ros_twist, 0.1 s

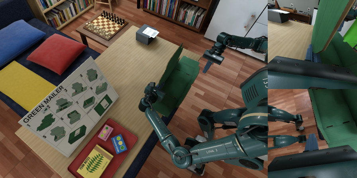R 331 -166 886, 1 53 -85, 100 -1 0, 0. L 504 60 872, 3 -97 -25, -100 -3 -3, 3. Base. Camera 322 618 1704, 30 -44 -85, -82 -57 0

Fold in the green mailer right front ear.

right_twist: {linear: {x: 0.069, y: -0.041, z: -0.067}, angular: {x: 0.00, y: 0.00, z: 0.00}}
right_gripper: {position: 0.000}
left_twist: {linear: {x: 0.000, y: 0.000, z: 0.000}, angular: {x: 0.00, y: 0.00, z: 0.00}}
left_gripper: {position: 0.000}
cmd_vel: {linear: {x: 0.000, y: 0.000}, angular: {z: 0.00}}
